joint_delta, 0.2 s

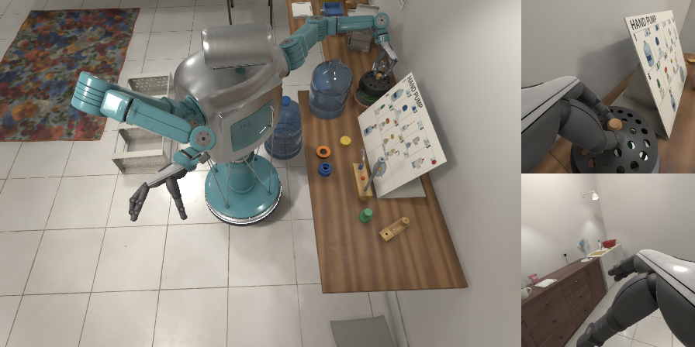R joints 19 141 11 138 -105 107 2, 392 -474 426, 64 -57 -51, -53 -81 24, 96, tips 15 -12 123, 21 106 124, 4 106 125. L joints 131 123 -106 73 123 -78 -22, 276 634 140, 18 -61 -77, -96 -29 0, 9, tips 16 -29 124, 16 -60 125, 7 -45 62. Torso joints 212. Base. Camera 806 -463 1153, -41 31 -86, 64 77 -3

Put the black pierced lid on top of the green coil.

R502500500500500500499500t500500500 L500523491560492529526491t501490498i502509497m500500501 B500500500
